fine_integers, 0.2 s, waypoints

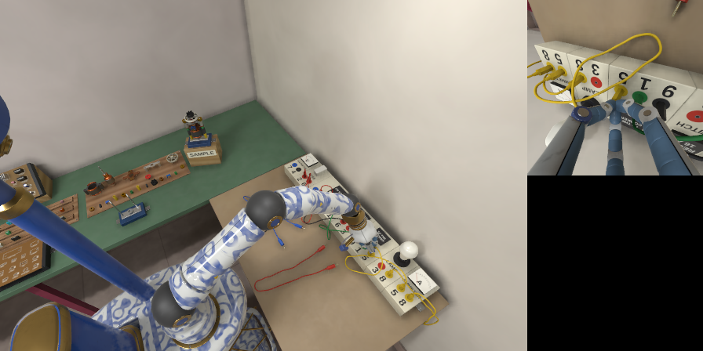R 696 -75 104, 29 -35 -89, 41 89 -22, 0, tips 0 -5 147, 5 4 147, -6 4 147. Base. Camera 233 -305 1052, 24 60 -76, 88 -47 -10
69631,-7518,10416,5305,26952,-4212,0,0,-481,14695,531,430,14726,-617,407,14700,0,0,0

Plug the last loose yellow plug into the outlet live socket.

69691,-7684,8800,5312,27164,-4166,1030,0,1048,13855,-1223,-761,13449,1281,-718,13411,8,0,-2
